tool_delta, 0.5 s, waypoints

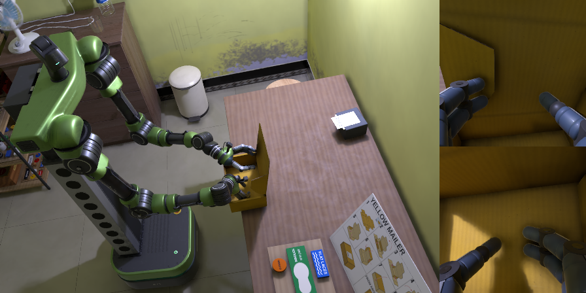R -137 1552 1009, 42 86 27, 19 21 -96, 25, tips 0 -22 146, 12 21 147, -12 20 145. L -89 1422 1077, 95 31 -4, -4 0 -100, 64, tips 0 41 145, 12 -42 147, -12 -38 147. Base. Camera 2339, -12 77 63, 99 16 0

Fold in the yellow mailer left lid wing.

R493504511501499501516t500500500i500500500m500531505 L486501448498500502498t500500500i500506500m500499500 B500500500
